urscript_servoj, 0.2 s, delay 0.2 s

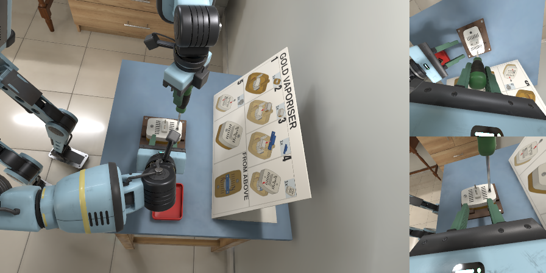R joints 93 9 -70 49 -64 75 -84, 569 47 93, -30 76 -58, 93 36 0, 42. L joints 122 23 -89 79 94 -93 45, 578 119 218, 0 -1 -100, 19 98 -1, 29. Torso joints 398. Camera 689 -266 758, -3 49 -87, 91 38 18
servoj([1.6205, 0.1508, -1.2174, 0.8562, -1.1182, 1.3040, -1.4700]) # right
rq_move(158) # right
servoj([2.1303, 0.4079, -1.5594, 1.3769, 1.6419, -1.6248, 0.7790]) # left
rq_move(188) # left
set_torso([0.398])

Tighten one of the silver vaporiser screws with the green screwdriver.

servoj([1.6235, 0.1481, -1.2168, 0.8500, -1.1177, 1.3065, -1.4716]) # right
servoj([2.1167, 0.4068, -1.5565, 1.3671, 1.6298, -1.6223, -0.1477]) # left
rq_move(254) # left
